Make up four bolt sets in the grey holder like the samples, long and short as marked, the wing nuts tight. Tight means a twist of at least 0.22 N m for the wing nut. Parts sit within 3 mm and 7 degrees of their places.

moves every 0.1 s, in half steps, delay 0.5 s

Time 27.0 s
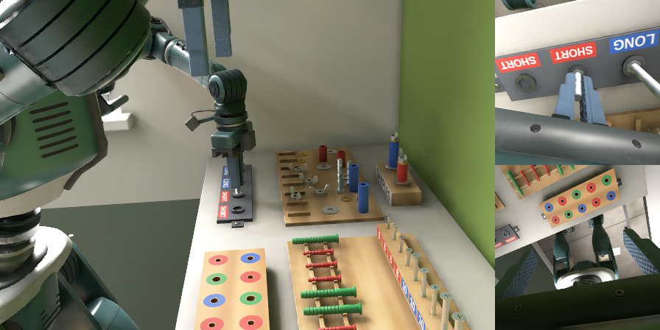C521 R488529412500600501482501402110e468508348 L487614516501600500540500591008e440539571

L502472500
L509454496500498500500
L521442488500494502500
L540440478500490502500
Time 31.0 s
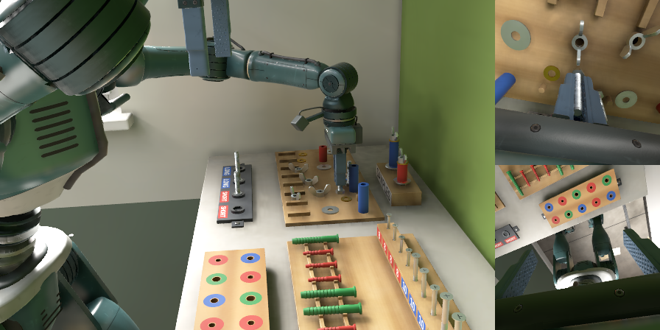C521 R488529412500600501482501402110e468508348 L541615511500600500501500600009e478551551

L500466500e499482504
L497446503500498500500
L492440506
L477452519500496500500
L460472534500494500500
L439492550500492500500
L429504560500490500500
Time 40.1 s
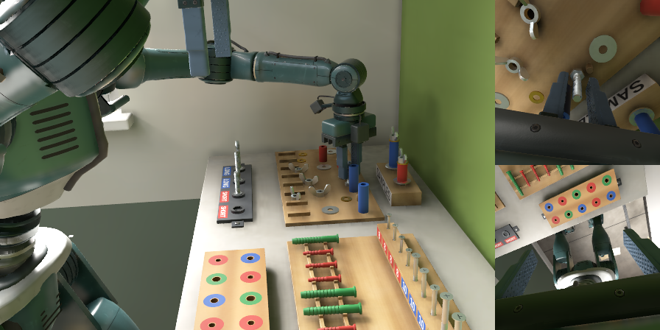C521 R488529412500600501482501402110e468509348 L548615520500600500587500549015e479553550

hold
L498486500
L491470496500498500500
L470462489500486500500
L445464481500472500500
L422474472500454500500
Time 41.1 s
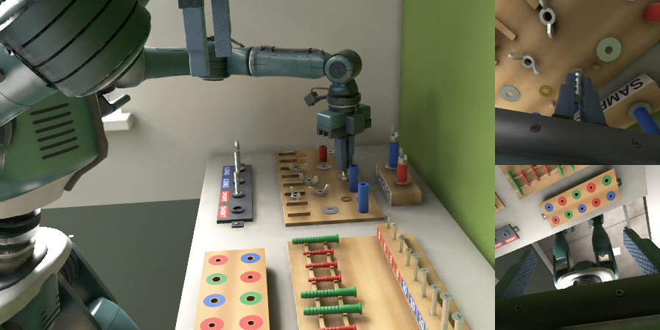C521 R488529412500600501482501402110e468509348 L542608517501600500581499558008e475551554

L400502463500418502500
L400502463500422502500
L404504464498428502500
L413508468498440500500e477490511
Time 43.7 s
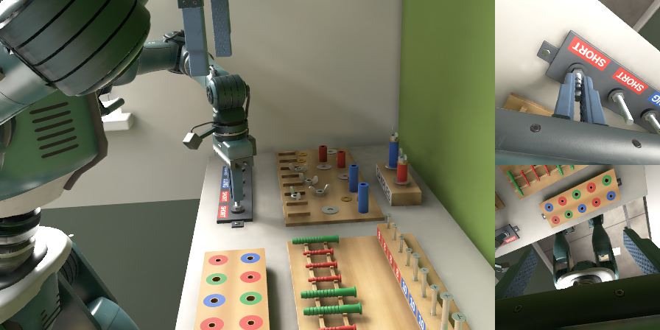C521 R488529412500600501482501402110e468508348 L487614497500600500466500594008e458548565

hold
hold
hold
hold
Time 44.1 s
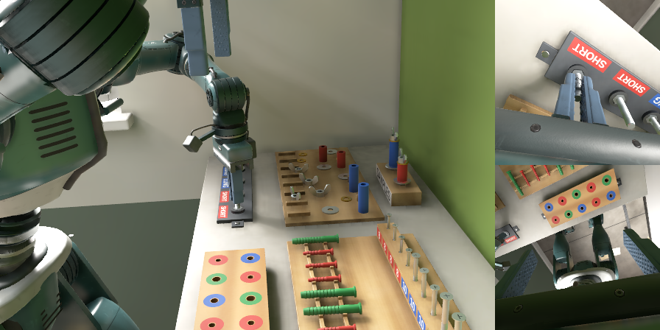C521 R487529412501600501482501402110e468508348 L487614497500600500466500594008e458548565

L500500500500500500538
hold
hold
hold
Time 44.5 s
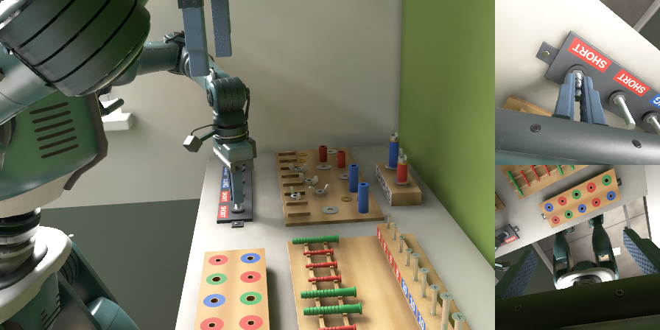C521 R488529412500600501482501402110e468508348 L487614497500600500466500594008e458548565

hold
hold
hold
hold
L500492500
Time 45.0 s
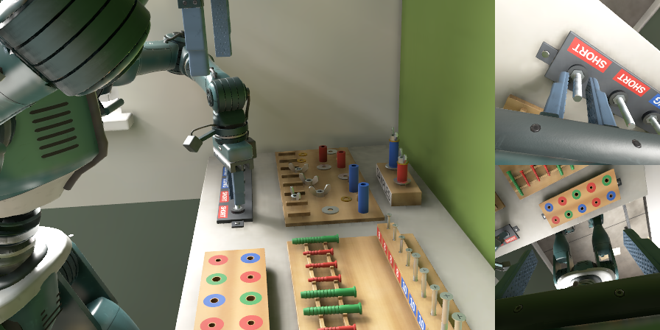C521 R488529412500600501482501402110e468508348 L487614497500600500466500594032e458548565

L502480500
L513474505500502500500
L534478512500506500500
L560488516500512502500
L582494519500516500500
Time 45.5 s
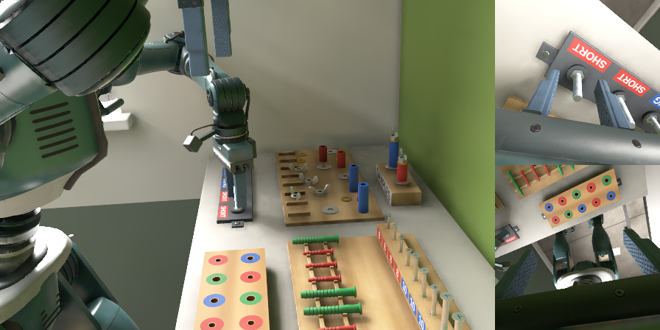C521 R488529412500600501482501402110e468508348 L487614497500600500466500594046e458548565

L597498514500520500500
L602502503500524500500
L601504488500524500500
L596506473500522498500
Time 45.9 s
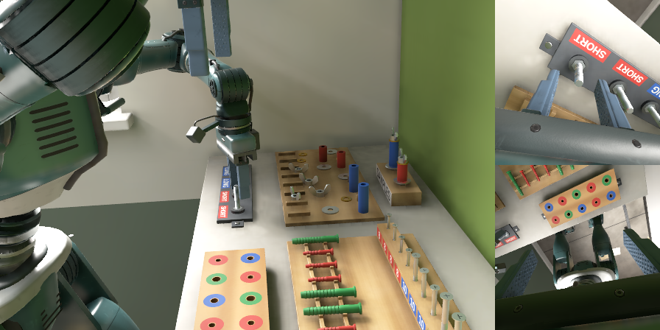C521 R488529412500600501482501402110e468508348 L492609498500600500469500595046e459547565

L587508460500520498500e565512449
L573512457500518498500e559514446
L555514465500512498500e543514456
L534518477500506500500e525510473
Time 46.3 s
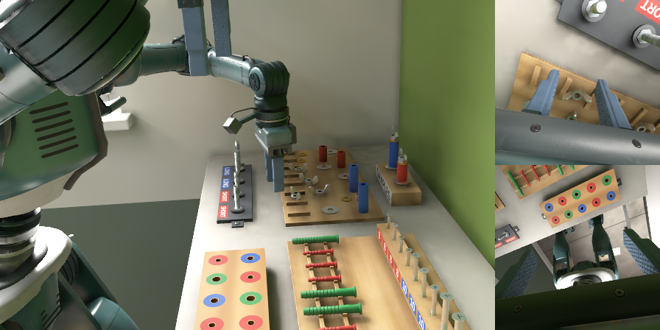C521 R488529412500600501482501402110e468508348 L512610500499600500485500599046e469551559

L517514487500504498500
L505508495
hold
hold
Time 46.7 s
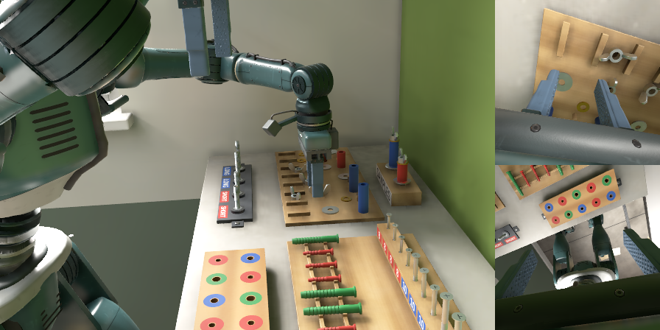C521 R488529412500600501482501402110e468508348 L529612492500600500499500600046e481555548

hold
L500502500
L502506500
L502510500
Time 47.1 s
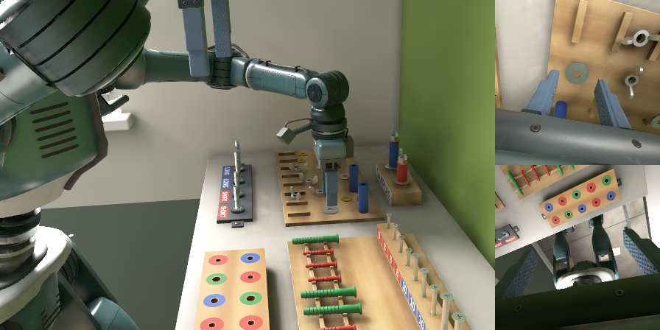C521 R488529412500600501482501402110e468508348 L533614490500600500501500600046e483555546

L500512498
L500510498
L500510500
L500512500
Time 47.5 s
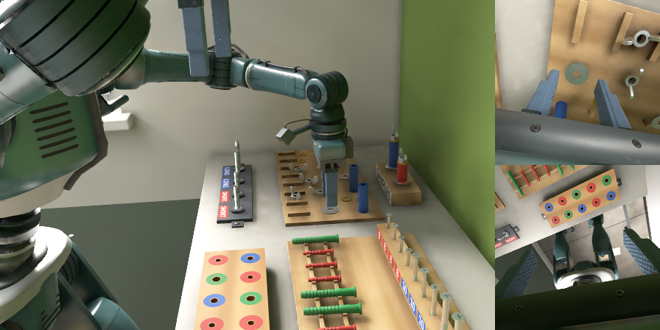C521 R488529412500600501482501402110e468508348 L533615490500600500501500600046e482555546

L500512500
L500510500
L500510500
L500512500
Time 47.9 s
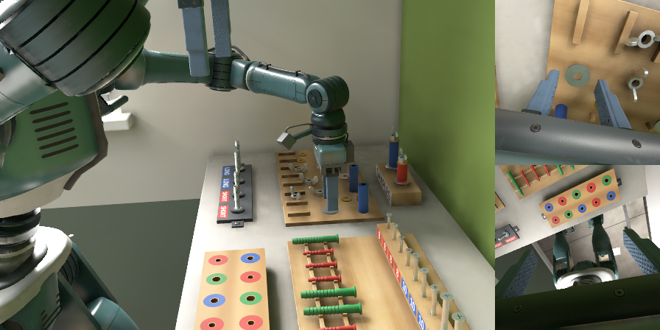C521 R488529412500600501482501402110e468508348 L533617490500600500501500600046e483556546

L500512500
L500508500
L500500500
hold
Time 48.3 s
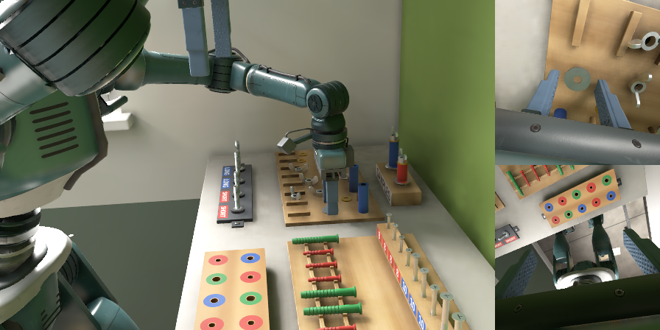C521 R488529412500600501482501402110e468508348 L533619490500600500501500600046e482557545

hold
hold
hold
hold
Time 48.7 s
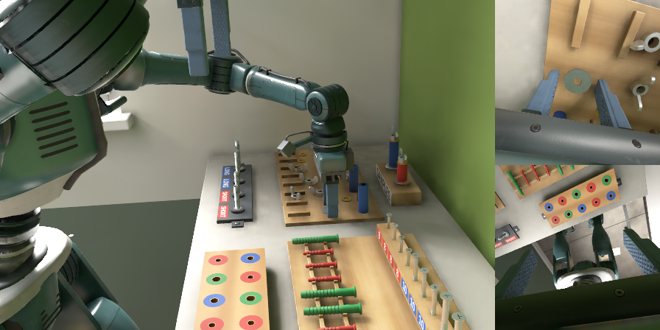C521 R488529412500600501482501402110e468508348 L533620490500600500501500600046e482558545

L500500500500500500460
L500500500500500500460
L500500500500500500460
L500500500500500500466
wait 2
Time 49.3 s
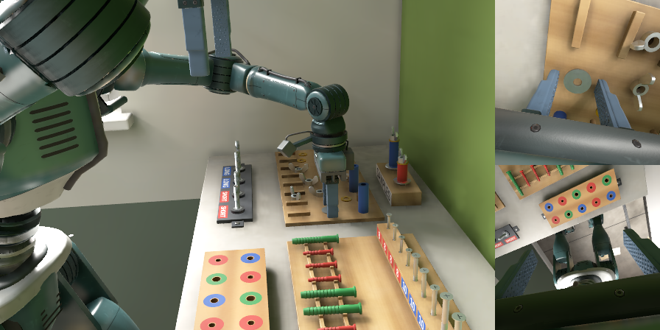C521 R488529412500600501482501402110e468508348 L533620490500600500501500600043e482558545

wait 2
L494486501
L483472504
L459462507
L434460512
L413458515
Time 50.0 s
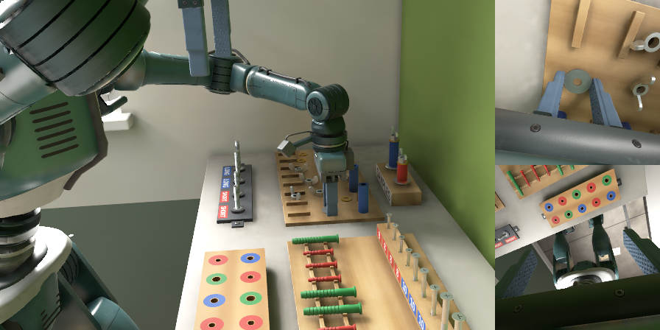C521 R488529412500600501482501402110e468508348 L533620490500600500501500600033e482558545

L402458517
L400460516
L400466516
L409472514
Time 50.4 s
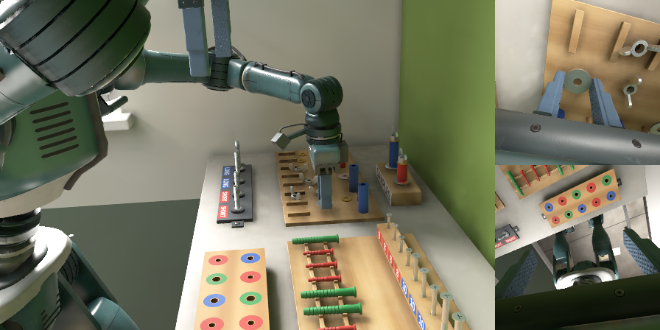C521 R488529412500600501482501402110e468508348 L527614491501600500501500600033e478555550

L423480513
L447496508
L469508503
L485508501
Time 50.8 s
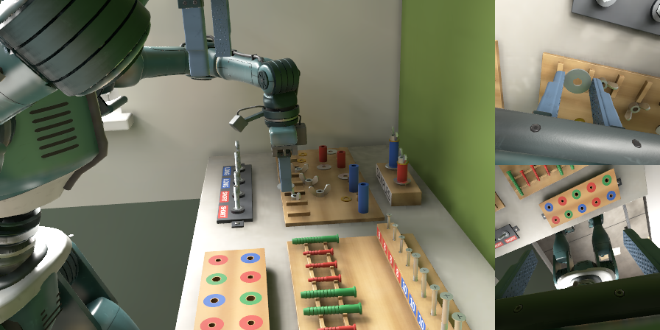C521 R488529412500600501482501402110e468508348 L506605494501600500501500600033e467550560

hold
hold
hold
L500502500
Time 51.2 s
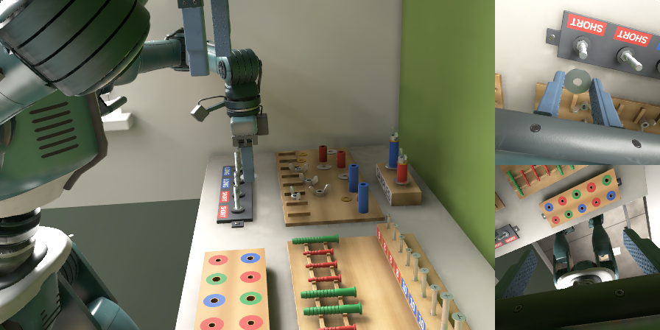C521 R488529412500600501482501402110e468508348 L492602497501600500501500600033e459547564

L496502501
L490502500
L487502501
L489504502
L490504500
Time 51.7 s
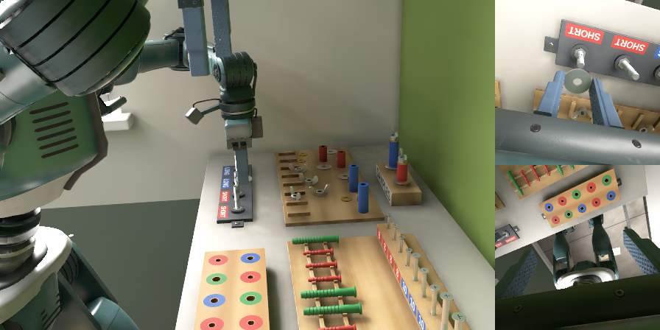C521 R488529412500600501482501402110e468508348 L491603497500600500501500600033e459547565

L490504500
L492506500
L496508501
L498510500
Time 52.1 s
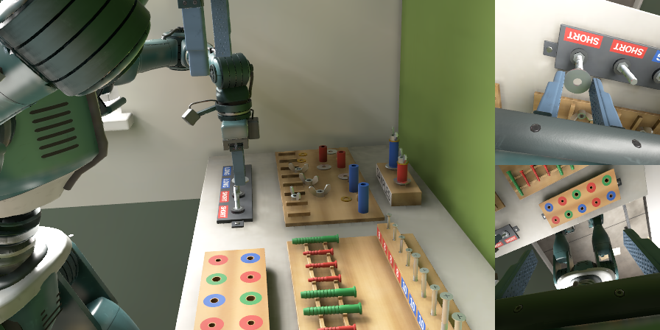C521 R488529412500600501482501402110e468508348 L489604497500600500501500600033e458546565

L498510500
L500510500
L500508500
hold
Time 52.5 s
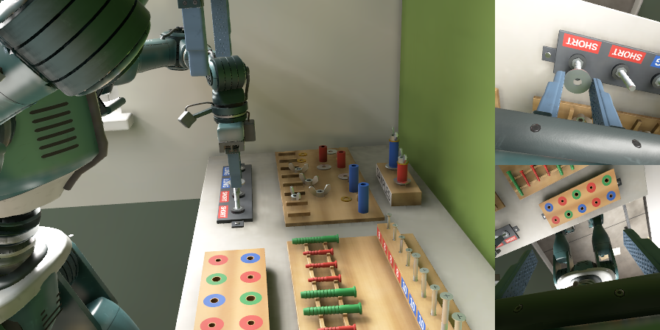C521 R488529412500600501482501402110e468508348 L487605497500600500501500600033e457546566

hold
hold
L500514500
L500530500
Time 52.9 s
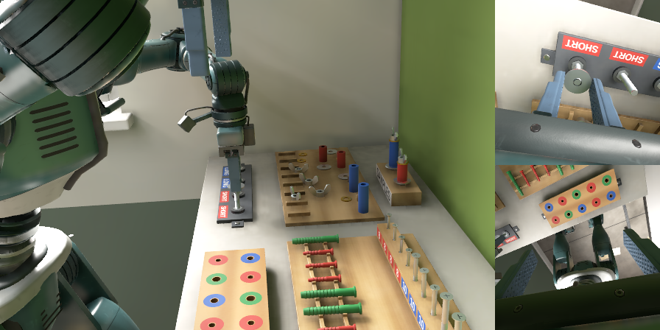C521 R488529412500600501482501402110e468508348 L487607497500600500501500600033e457547566

L500540500
L500544500
L500536498
L500524500
L500512500
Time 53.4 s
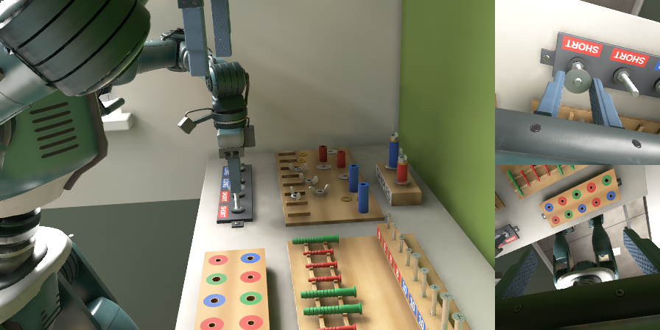C521 R488529412500600501482501402110e468508348 L487609497500600500501500600033e457548565

hold
L500500500
hold
L500500500500500500513
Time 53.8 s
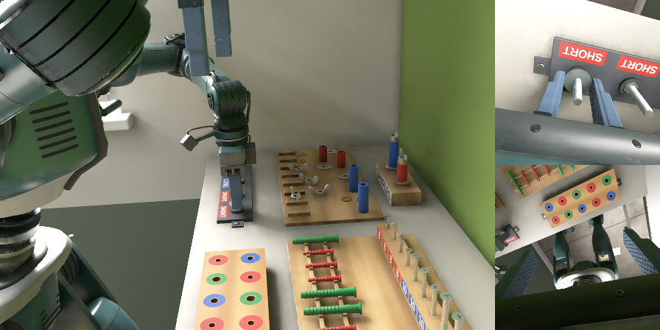C521 R488529412500600501482501402110e468508348 L487617497500600500501500600033e458550565

hold
hold
hold
L500498500
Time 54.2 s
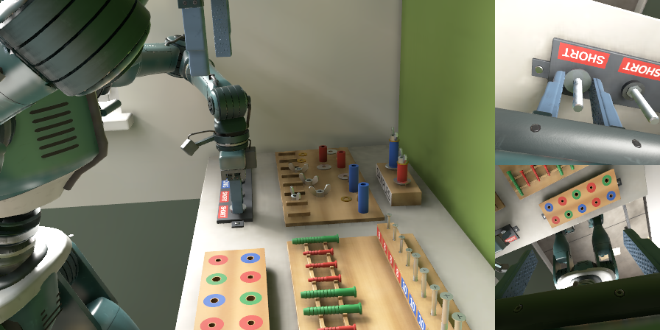C521 R488529412500600501482501402110e468508348 L487618497500600500501500600033e458550565

L502486500
L505474503
L524472514500496500500
L544480522500494500500
L568486536500488500500
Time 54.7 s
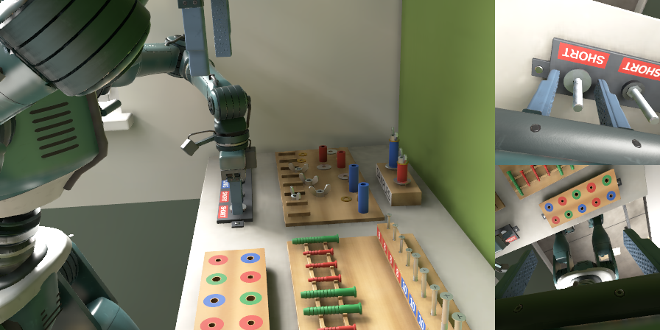C521 R488529412500600501482501402110e468508348 L487618497500600500501500600046e458550565

L582492545500482500500
L588494555500476500500e512492494
L587496559500474500500
L584496564500470500500
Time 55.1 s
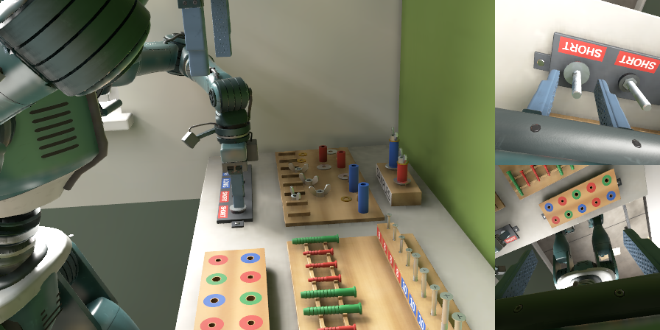C521 R488529412500600501482501402110e468508348 L490613499500600500499500600046e457548565

L580498571500468500500
L575498578500468500500
L567498583500470498500
L562500588500472498500
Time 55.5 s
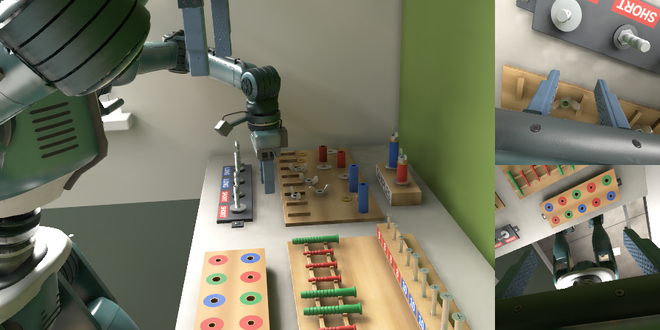C521 R488529412500600501482501402110e468508348 L508612509500600500485500599046e459547565

L558500589500474498500
L549504581500478500500
L538508568502482500500
L524514547502488498500
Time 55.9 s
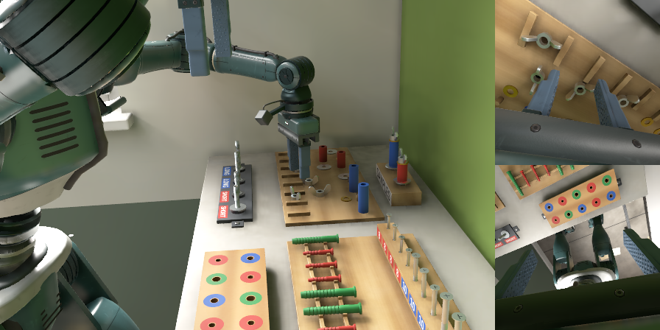C521 R488529412500600501482501402110e468508348 L524611525499600499463500593046e461548563

L514516528500494498500
L506510512
L501504504
hold
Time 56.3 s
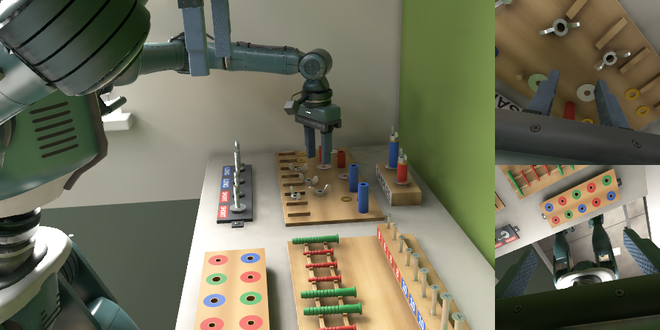C521 R488529412500600501482501402110e468508348 L535612542499600499447500585046e464549562

L500500500
hold
L500504500
L500508500
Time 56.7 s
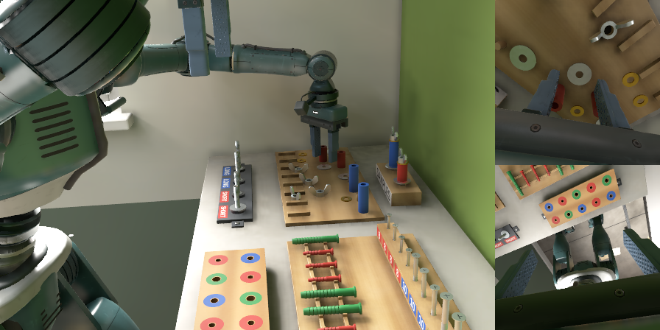C521 R488529412500600501482501402110e468508348 L538614548500600499443500582046e465550561

L498510502
L498510502
L500510502
L500510502
L500510500
